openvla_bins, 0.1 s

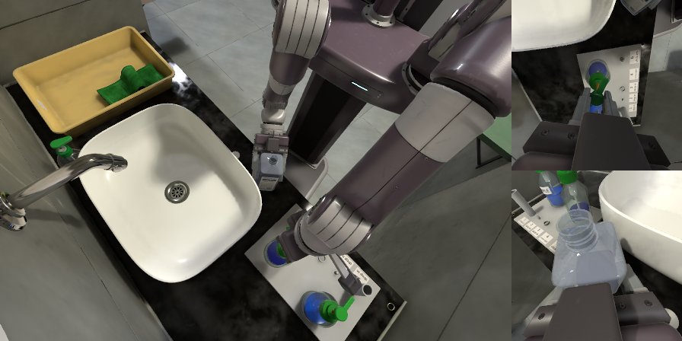R 35 16 729, -9 98 17, -99 -7 -10, 67. L 79 158 515, -12 41 90, 91 -32 27, 24. Base. Camera 1476, 13 -41 -90

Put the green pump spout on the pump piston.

128 128 128 128 128 128 166 128 128 130 128 128 128 37 128 128 128
